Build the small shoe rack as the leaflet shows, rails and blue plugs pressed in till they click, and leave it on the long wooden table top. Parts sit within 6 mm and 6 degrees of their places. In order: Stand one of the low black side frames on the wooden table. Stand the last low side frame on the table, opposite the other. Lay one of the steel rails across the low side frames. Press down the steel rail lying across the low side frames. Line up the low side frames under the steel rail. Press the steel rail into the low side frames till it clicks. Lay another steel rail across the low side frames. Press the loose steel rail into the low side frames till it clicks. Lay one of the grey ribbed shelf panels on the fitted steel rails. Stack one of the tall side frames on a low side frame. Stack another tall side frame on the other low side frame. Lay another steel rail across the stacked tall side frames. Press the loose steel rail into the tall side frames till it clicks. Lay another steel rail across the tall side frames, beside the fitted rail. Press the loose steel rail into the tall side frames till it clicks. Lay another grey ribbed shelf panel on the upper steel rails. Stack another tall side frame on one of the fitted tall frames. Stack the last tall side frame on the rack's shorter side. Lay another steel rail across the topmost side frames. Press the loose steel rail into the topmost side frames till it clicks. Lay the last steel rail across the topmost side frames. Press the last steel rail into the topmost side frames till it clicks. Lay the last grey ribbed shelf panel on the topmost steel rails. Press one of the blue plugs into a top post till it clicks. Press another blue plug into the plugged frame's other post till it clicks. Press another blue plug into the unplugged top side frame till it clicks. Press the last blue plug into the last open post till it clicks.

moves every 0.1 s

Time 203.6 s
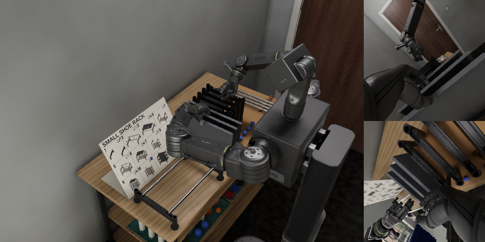C543 R551790611442496419498600497019t512524604i520556605m505555605r492534555l482533550e634737605 L531807589520594527446534423026t512480604i520442605m505441605r492466556l482467550e501750489

hold
hold
hold
hold
hold
hold
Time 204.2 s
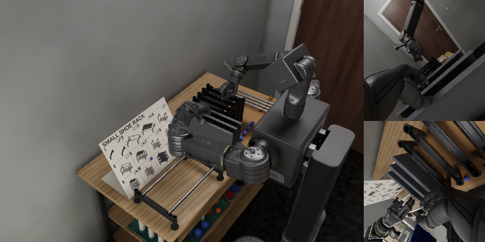C543 R551790611442496419498600497019t512524604i520556605m505555605r492534555l482533550e634737605 L531807590520594528446534423026t512480604i520442605m505441605r492466556l482467550e502751490

R499499496 L500499497
hold
hold
hold
hold
L500507497
